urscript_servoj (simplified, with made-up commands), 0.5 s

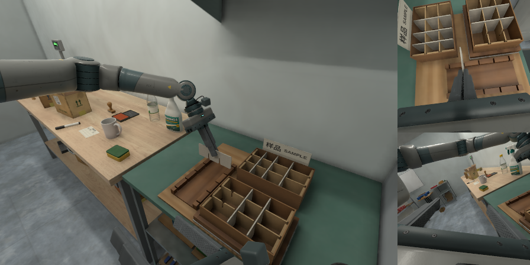R joints -4 11 6 133 -82 93 -17, 349 -59 230, -3 99 -13, 83 -5 -56, 128. L joints 79 33 -96 73 -71 55 -52, 724 119 114, 6 -50 -86, -99 -11 0, 2. Torso joints 826. Camera 266 -288 573, 58 63 -51, 71 -70 -4
right: servoj([-0.0771, 0.1985, 0.1061, 2.3169, -1.4352, 1.6164, -0.2987])
right: rq_move(0)
left: servoj([1.3796, 0.5673, -1.6780, 1.2792, -1.2455, 0.9520, -0.9136])
left: rq_move(251)
set_torso([0.826])

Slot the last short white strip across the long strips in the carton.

right: servoj([-0.0748, 0.1991, 0.1062, 2.3186, -1.4349, 1.6161, -0.2946])
left: servoj([1.5342, 0.6073, -1.8125, 1.5776, -1.4761, 0.7859, -0.2429])
left: rq_move(255)
set_torso([0.824])
